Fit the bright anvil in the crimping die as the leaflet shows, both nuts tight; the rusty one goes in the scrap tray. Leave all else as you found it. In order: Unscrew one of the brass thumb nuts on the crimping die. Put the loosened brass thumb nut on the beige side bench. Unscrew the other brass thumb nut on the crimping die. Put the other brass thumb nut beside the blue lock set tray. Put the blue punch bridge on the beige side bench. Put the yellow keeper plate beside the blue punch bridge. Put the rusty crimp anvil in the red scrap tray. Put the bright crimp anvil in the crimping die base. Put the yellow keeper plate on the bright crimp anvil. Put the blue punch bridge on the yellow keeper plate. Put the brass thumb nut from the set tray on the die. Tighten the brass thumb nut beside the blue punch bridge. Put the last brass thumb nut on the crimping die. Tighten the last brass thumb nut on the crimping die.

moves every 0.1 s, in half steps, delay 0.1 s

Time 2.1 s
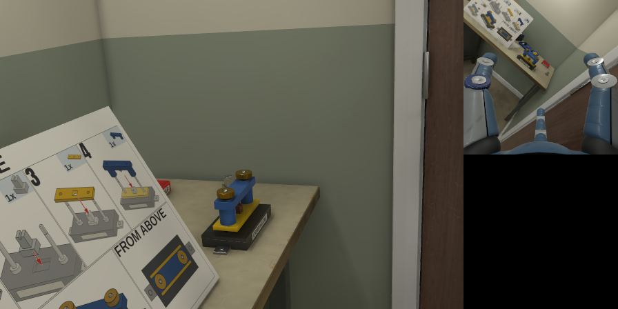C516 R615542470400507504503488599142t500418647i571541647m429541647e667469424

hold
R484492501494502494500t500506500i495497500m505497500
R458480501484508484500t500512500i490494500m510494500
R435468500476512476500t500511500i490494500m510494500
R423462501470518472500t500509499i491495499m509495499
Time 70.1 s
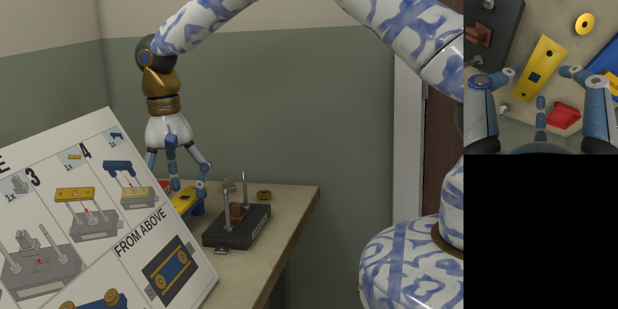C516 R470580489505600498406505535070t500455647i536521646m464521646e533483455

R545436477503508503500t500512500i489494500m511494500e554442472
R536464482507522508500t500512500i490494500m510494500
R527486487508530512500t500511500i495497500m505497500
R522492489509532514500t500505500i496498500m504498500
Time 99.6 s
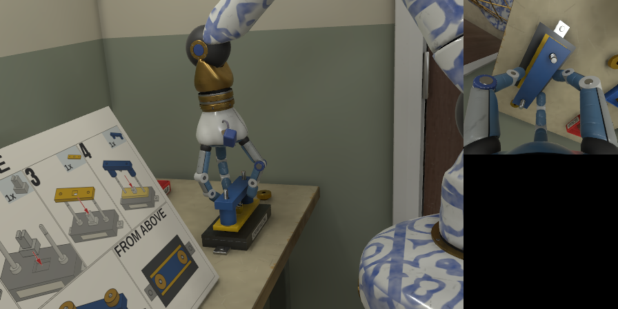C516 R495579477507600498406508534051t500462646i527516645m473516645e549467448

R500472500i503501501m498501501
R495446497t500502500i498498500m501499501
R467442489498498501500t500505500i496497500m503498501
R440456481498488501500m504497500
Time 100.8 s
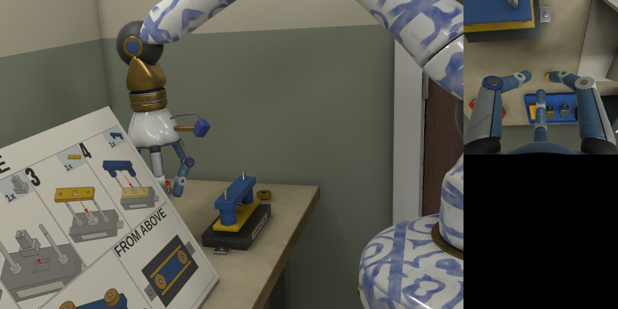C516 R465576467503600499425502433036t500473646i522513646m478513646e536478453

R458544488500422506500
R472540492499438504500i501500500
R488524495501464504500
hold
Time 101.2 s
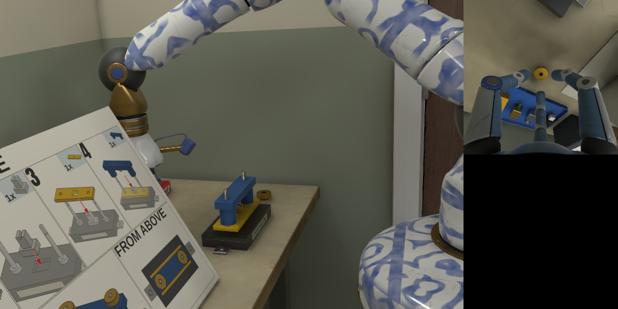C516 R457585465501600500469500405041t500471647i525515647m475514646e530488458

R500500500501498502500
R500500500
hold
hold
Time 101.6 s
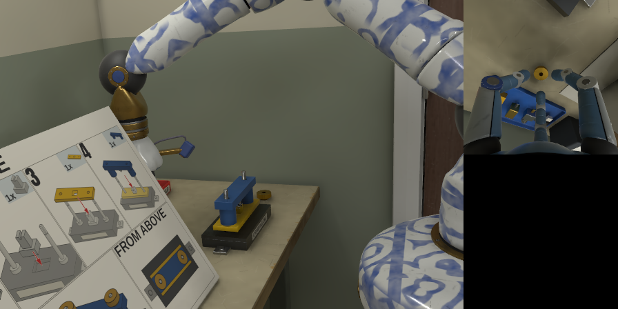C516 R457586465500600500472500404042t500471647i525514647m475514646e530488458

R500520500
R498538501t500503500i497498500m502499500
R498540501t500508500i493496500m507496500
R500528500t500512500i489494500m510494500
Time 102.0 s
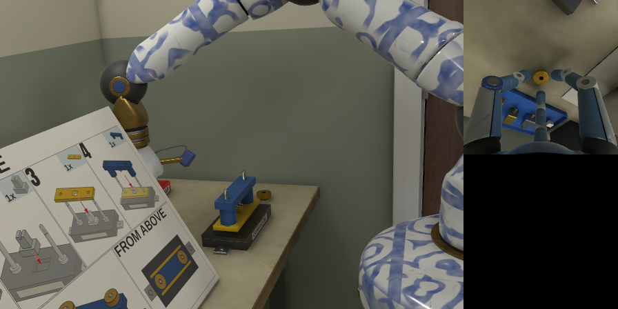C516 R456591465500600500471500404039t500473647i524514647m476514646e529490459

R502514499t500510500i491495500m510494500
R500506500500502500500t500502499i496498498m503498498
R500504500t500506496i490494494m509495495
Rt500511493i484491490m514492491
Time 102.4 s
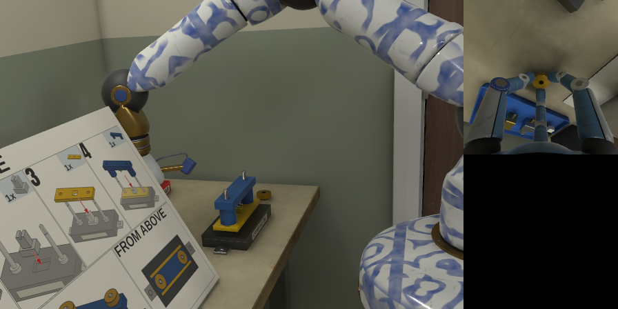C516 R456593465500600500471500404026t500480647i518511647m482511647e528492459

Rm514492492
hold
Ri486491493m514493493
hold
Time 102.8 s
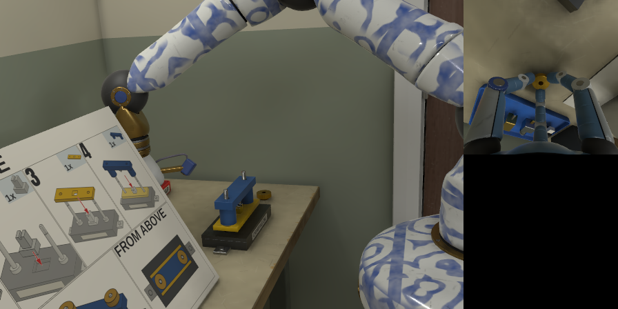C516 R456593465500600500471500404024t500480645i517510646m482510646e528492459

R502488499500494500500t500510496
R503468501500484500500
R508452500500474500500
R515446500500466500500
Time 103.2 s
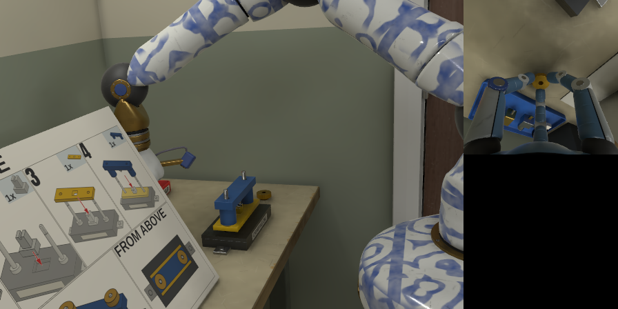C516 R457589465500600500478500402024t500480646i517510646m482510646e529490459

R523450499500462500500
R531454499500460500500
R537458499500460500500
R542460499499460498500
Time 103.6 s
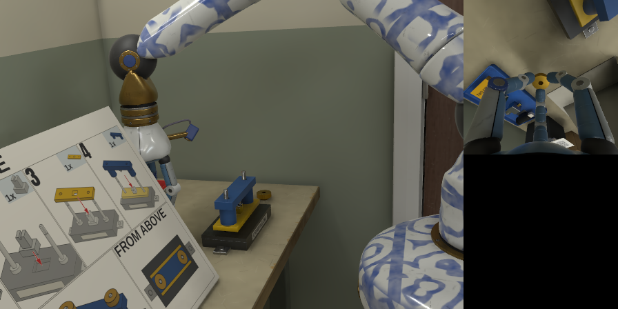C516 R462579465499600500506500400024t500480646i517510646m482510646e536484459

R544466499499460498500
R546470500500460500500
R550472499500460500500
R552474498499460498500e550478507
